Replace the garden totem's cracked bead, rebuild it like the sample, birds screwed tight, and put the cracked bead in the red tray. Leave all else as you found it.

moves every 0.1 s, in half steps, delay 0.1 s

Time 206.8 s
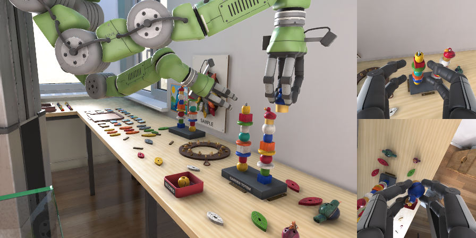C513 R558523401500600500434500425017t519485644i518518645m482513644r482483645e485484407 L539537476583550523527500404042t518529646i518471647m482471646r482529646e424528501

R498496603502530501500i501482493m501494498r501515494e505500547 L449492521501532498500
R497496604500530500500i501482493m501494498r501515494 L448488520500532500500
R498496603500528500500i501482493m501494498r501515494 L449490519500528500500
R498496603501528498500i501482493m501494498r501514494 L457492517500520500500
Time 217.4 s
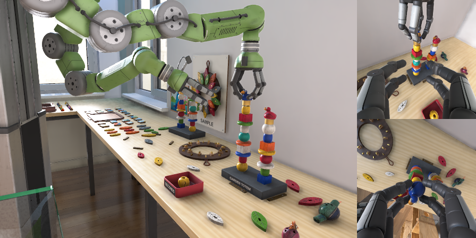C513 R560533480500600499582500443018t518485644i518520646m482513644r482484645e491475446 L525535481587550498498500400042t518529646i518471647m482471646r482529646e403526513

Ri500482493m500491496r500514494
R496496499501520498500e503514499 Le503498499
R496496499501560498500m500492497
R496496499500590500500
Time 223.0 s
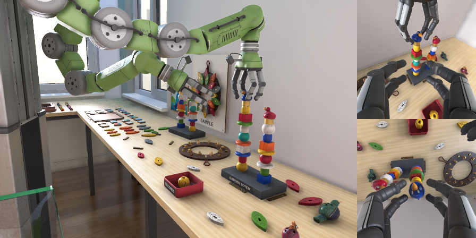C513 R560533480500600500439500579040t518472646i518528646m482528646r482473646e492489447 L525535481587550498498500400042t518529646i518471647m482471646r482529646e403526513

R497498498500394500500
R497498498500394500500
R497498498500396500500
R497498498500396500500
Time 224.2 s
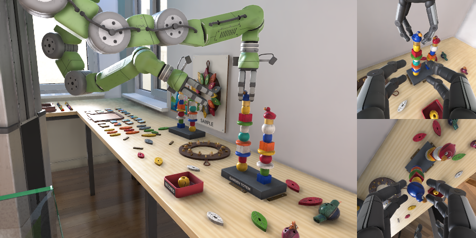C513 R560533480500600500482500402040t518472646i518528646m482528646r482473646e491481446 L525535481587550498498500400042t518529646i518471647m482471646r482529646e403526513

R497498498500394500500
R497498498500394500500t500502500i500497500m500497500r500503500
R498498499500396500500t500508500i500491500m500492500r500509500
R498498499500406500500t500511500i500488500m500489500r500512500
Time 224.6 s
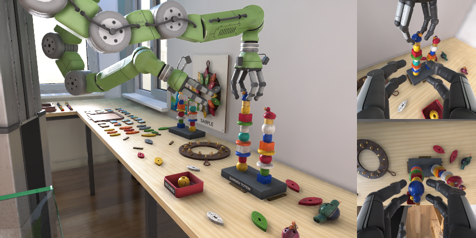C513 R560533480500600500566500425034t518475646i518525646m482525646r482475646e490475446 L525535481587550498498500400042t518529646i518471647m482471646r482529646e403526513

R497498498500444500500t500511500i500489500m500489500r500510500
Rt500501500i500496499m500496499r500504499
R497498498500498500500t500503498i500490496m500493497r500508496
Rt500506496i500485493m500490495r500512494
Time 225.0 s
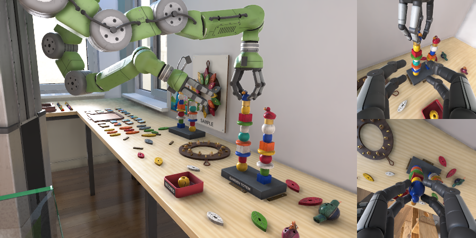C513 R560533480500600500583500444022t518482646i518520647m482516645r482483646e490473446 L525535481587550498498500400042t518529646i518471647m482471646r482529646e403526513

Rt500508496i500484493m500489495r500513494
R497496498501510498500t500509496i500482492m500489495r500514494
R497496498501546498500i500482493m500490496
R497496498500584500500t500504499i500489497m500496499r500508498
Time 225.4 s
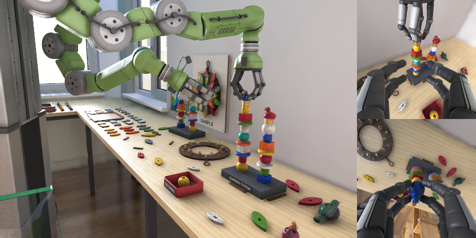C513 R560533480500600500573500432019t518484645i518518646m482513644r482485645e490474446 L525535481587550498498500400042t518529646i518471647m482471646r482529646e403526513

R497496498500600500500
R497496498501602498500t500505498i500488495m500495498r500509497
R497498498501602498500t500507498i500486495m500492497r500511496
R497498498500604500500t500509497i500484494m500490496r500513495
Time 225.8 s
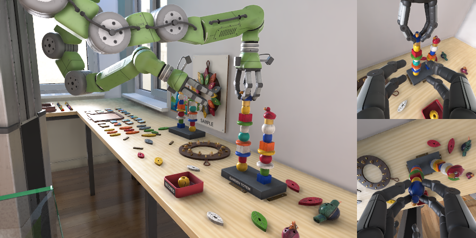C513 R560533480500600500505500400019t518483645i518518646m482513644r482485645e491480446 L525535481587550498498500400042t518529646i518471647m482471646r482529646e403526513

R497496498500604500500i500483493m500489495r500514494
R496496499500602500500t500509496m500490496
R496496499500602500500
R497496498500602500500
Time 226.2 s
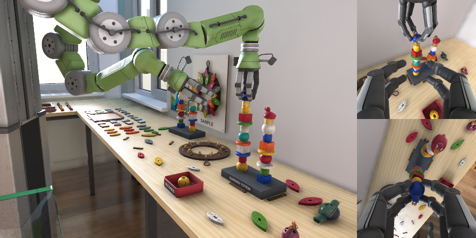C513 R560533480500600500433500426018t518484645i518518646m482513644r482485645e491484446 L525535481587550498498500400042t518529646i518471647m482471646r482529646e403526513

R497496498500602500500
R497496498500602500500t500508497
R497496498500602500500
R497496498498604499500
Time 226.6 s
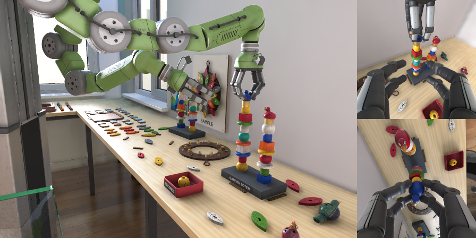C513 R560533480500600500400500494018t518484645i518518646m482513644r482485645e492487446 L525535481587550498498500400042t518529646i518471647m482471646r482529646e403526513

R497498498500604500500
R497498498500602500500
R497496498500602500500
R497496498500602500500
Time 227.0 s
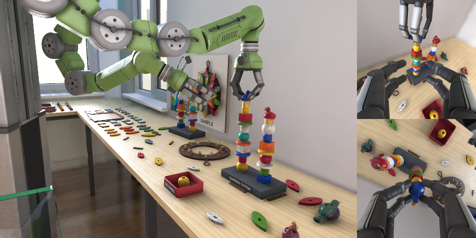C513 R560533480500600500425500566018t518484645i518518646m482513644r482485645e492489447 L525535481587550498498500400042t518529646i518471647m482471646r482529646e403526513

R497498498500602500500r500513495
R497496498500602500500
R497496498500604500500
R497498498500604500500
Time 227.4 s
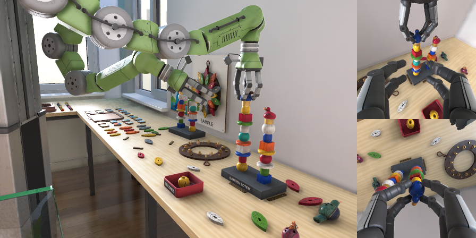C513 R560533480500600500484500599018t518484645i518518646m482513644r482485645e492490447 L525535481587550498498500400042t518529646i518471647m482471646r482529646e403526513

R497496498500602500500
R497496498500602500500
R497498498501602498500
R497496498501602498500
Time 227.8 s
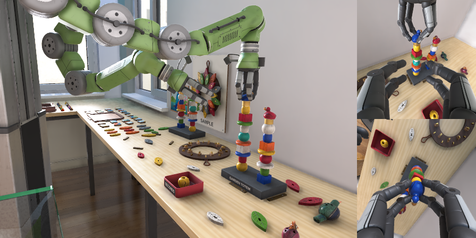C513 R560533480500600500566500575018t518484645i518518646m482512644r482485645e493491447 L525535481587550498498500400042t518529646i518471647m482471646r482529646e403526513

R497496498500604500500
R497498498500604500500
R497496498501602498500
R497496498501596498500t500506498i500488496m500493498r500509497
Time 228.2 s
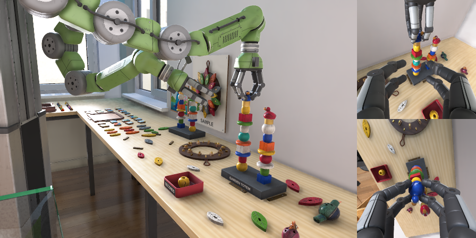C513 R560533480500600500600500507018t518484645i518518646m482512644r482485645e493491447 L525535481587550498498500400042t518529646i518471647m482471646r482529646e403526513

R497496498501574498500t500502499i500496499m500498499r500503499
R497498498500548500500t500499500i500501500m500501500r500499500
R497498498500524500500t500499500i500501500m500501500r500499500
Rt500498500i500502500m500502500r500498500
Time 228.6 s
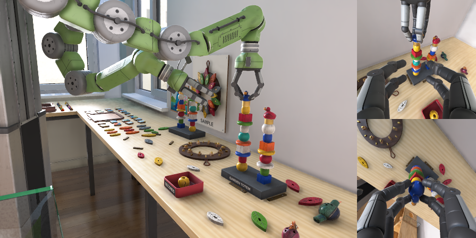C513 R560533480500600500595500468021t519482645i518520646m482514644r482483646e493491447 L525535481587550498498500400042t518529646i518471647m482471646r482529646e403526513

Rt500498500i500502500m500502500r500498500
Rt500493500i500507499m500509500r500492500
Rt500492501i500509500m500514502r500488501
Ri500506500m500511502r500491501
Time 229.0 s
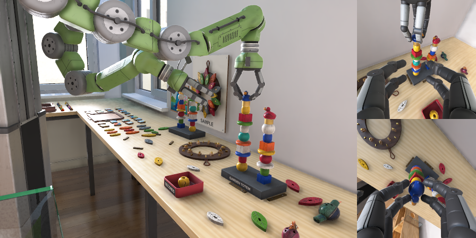C513 R560533480500600500595500467030t519477645i518524646m482519645r482479646e493491447 L525535481587550498498500400042t518529646i518471647m482471646r482529646e403526513

Rt500496501
R495500497
hold
hold
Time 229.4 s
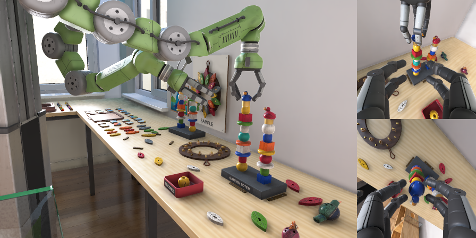C513 R560534480500600500595500467040t519472646i518528646m482527646r482472647e493492447 L525535481587550498498500400042t518529646i518471647m482471646r482529646e403526513

R498496496500494500500m500501500
R497498498500456500500
R497498498500416500500
R497498498500398500500
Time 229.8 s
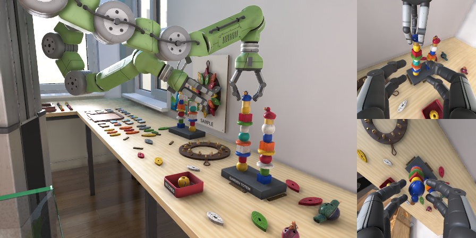C513 R560534480500600500600500490040t519472646i518528646m482528646r482472647e493491447 L525535481587550498498500400042t518529646i518471647m482471646r482529646e403526513

R497496498500394500500
R497498498500394500500
R497500498500396500500
R497498498500396500500
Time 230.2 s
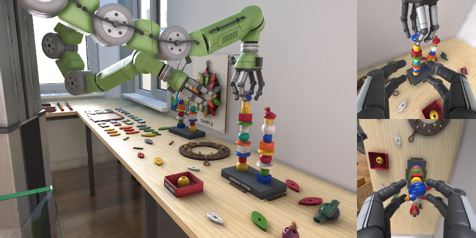C513 R560533480500600500576500565040t519472646i518528646m482528646r482472647e493491447 L525535481587550498498500400042t518529646i518471647m482471646r482529646e403526513

R497498498500394500500
R497498498500394500500e502498501
R497496498500396500500
R497498498500396500500
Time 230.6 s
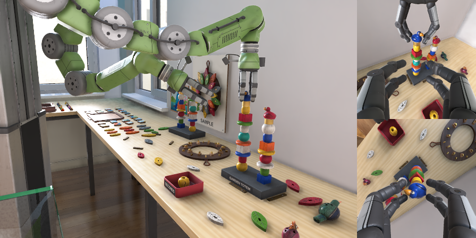C513 R560533480500600500497500600040t519472646i518528646m482528646r482472647e493491447 L525535481587550498498500400042t518529646i518471647m482471646r482529646e403526513

R497498498500394500500
R497498498499394502500
R497498498500396500500e502496501 Le503498499
R497498498500396500500
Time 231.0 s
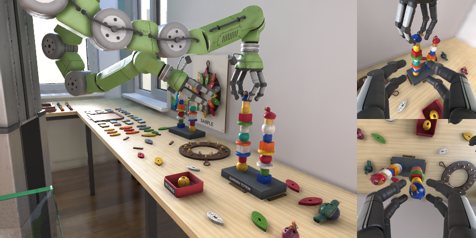C513 R560533480500600500433500574040t519472646i518528646m482528646r482472647e493489447 L525535481587550498498500400042t518529646i518471647m482471646r482529646e403526513

R497498498500396500500
R498496499500394500500
R497500498500394500500
R496500499501396498500
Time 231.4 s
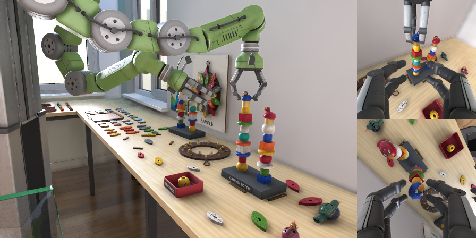C513 R560533480500600500400500503040t519472646i518528646m482528646r482472647e492488447 L525535481587550498498500400042t518529646i518471647m482471646r482529646e403526513

R497498498501396498500e498498499 Le503498499
R497496498500394500500
R497498498500394500500
R497498498500396500500
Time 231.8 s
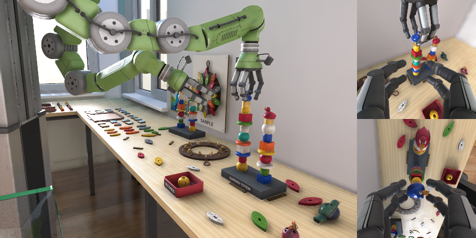C513 R560533480500600500428500430040t519472646i518528646m482528646r482472647e492486447 L525535481587550498498500400042t518529646i518471647m482471646r482529646e403525513

R497498498500396500500
R497498498500394500500
R497498498500394500500
R497498498501396498500
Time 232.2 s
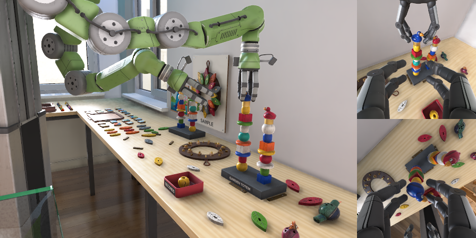C513 R560533480500600500511500401040t519472646i518528646m482528646r482472647e491481446 L525535481587550498498500400042t518529646i518471647m482471646r482529646e403525513

R498498499501396498500t500502500i500498500m500498500r500503500
R497500498500396500500t500508500i500493500m500492500r500508500
R497498498500402500500t500512500i500489500m500488500r500512500e503490499 Le503498499
R497498498500440500500t500511500i500489500m500488500r500511500
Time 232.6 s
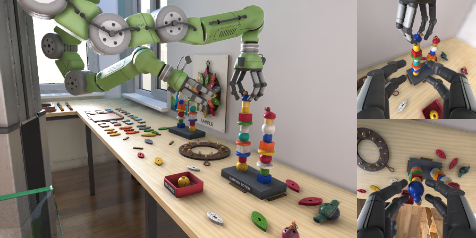C513 R560533480500600500577500437027t519479647i518522646m482522646r482479647e490479446 L525535481587550498498500400042t518529646i518471647m482471646r482529646e403525513

R497498498500480500500t500503499i500496499m500496499r500505499
Rt500508496i500488495m500489495r500512495
R498500496t500516492i500476489m500479489r500522489
R498498496500508500500t500513494i500480491m500483492r500517491
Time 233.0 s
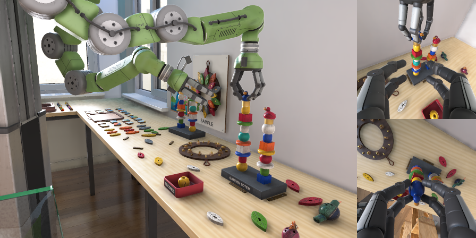C513 R560533480500600500583500444019t519483646i518518645m482515645r482486645e490478446 L525535481587550498498500400042t518529646i518471647m482471646r482529646e403525513

R498496496500546500500i500481492m500486494r500515493
R497496498500588500500t499514495i500480492m500485494r500516493
R497496498500606500500t499513495i500482493m500487495r500514494
R498496496500610500500t499515494i500479491m500483493r500517492
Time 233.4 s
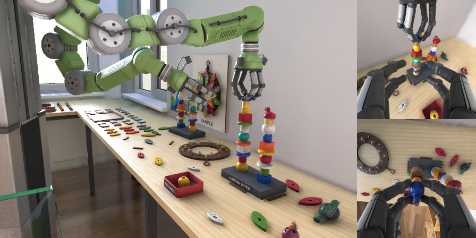C513 R560534480500600500550500414018t519483646i518517645m482513644r482487644e491480446 L525535481587550498498500400042t518529646i518471647m482471646r482529646e403525513

R498498496500610500500t500517492i500476488m500480490r500520490
R498498496498608499500t500519491i500473487m500478489r500523488
R497496498498608499500
R497496498501610498500t499519491
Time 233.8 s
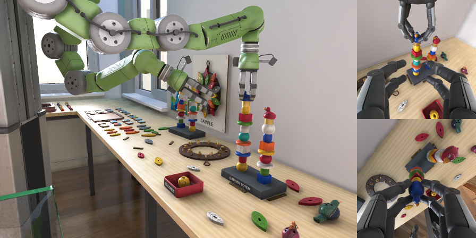C513 R560534480500600500461500408017t519484645i518517645m482513644r482487644e492485447 L525535481587550498498500400042t518529646i518471647m482471646r482529646e403525513

R498498496501610498500
R498498496500610500500
R497496498500610500500
R497496498500610500500
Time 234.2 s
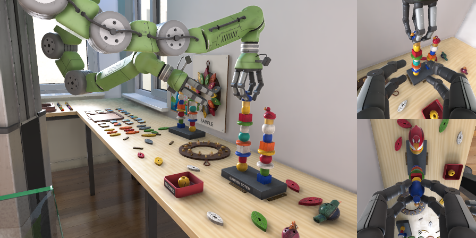C513 R560534480500600500405500468017t519484645i518517645m482513644r482488644e492489447 L525535481587550498498500400042t518529646i518471647m482471646r482529646e403525513

R497498498500610500500
R497498498500610500500
R497496498500608500500
R497496498500608500500
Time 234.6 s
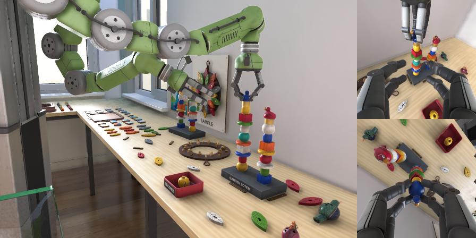C513 R560534480500600500408500540017t519484645i518517645m482513644r482488644e492490447 L525535481587550498498500400042t518529646i518471647m482471646r482529646e403525513

R497498498500610500500
R495496497500610500500
R495496497500610500500
R497498498501610498500
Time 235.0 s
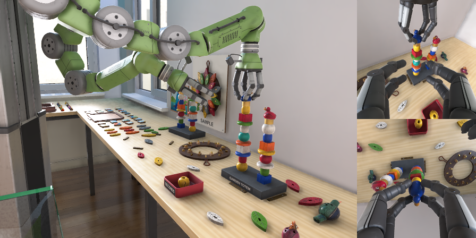C513 R560534480500600500467500595017t519484645i518517645m482513644r482488644e493491447 L525535481587550498498500400042t518529646i518471647m482471646r482529646e403525513

R497498498501608498500
R497496498500608500500
R497498498500610500500
R497498498500610500500
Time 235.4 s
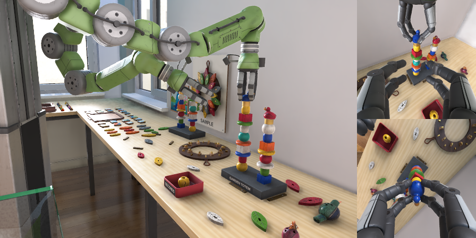C513 R560534480500600500557500582017t519484645i518517645m482513644r482488644e493492447 L525535481587550498498500400042t518529646i518471647m482471646r482529646e403525513

R497496498501610498500
R497496498501610498500
R497496498500610500500
R497498498500604500500
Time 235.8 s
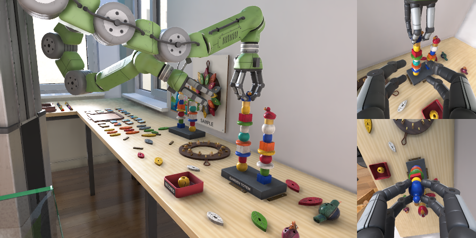C513 R560534480500600500597500523017t519484645i518517645m482513644r482488644e493492447 L525535481587550498498500400042t518529646i518471647m482471646r482529646e403525513

R497498498501584498500
R497496498501558498500t499516493i501476489m501483492r501518492
R497496498500530500500t499512495i501482492m501488495r501513495
hold
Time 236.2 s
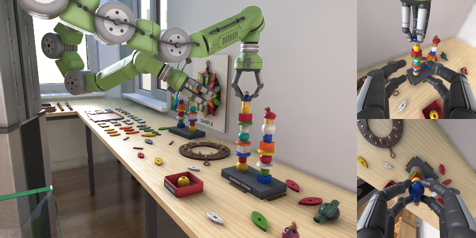C513 R560534480500600500595500468017t519483645i518517645m482513644r482487645e493492447 L525535481587550498498500400042t518529646i518471647m482471646r482529646e403525513

Rt499514494i501480491m501486494r501515493
Rt500516493i501477489m501483492r501518491
R497498498t500519491i501474487m501480490r501521489
Ri501473486m501479489r501522489
Rt499510496i500486494m500489495r500512495
Rt499500500i500500501m500500501r500500501
Rt500499500i500501500m500501500r500499500
Rt500498500i500501500m500502500r500498500
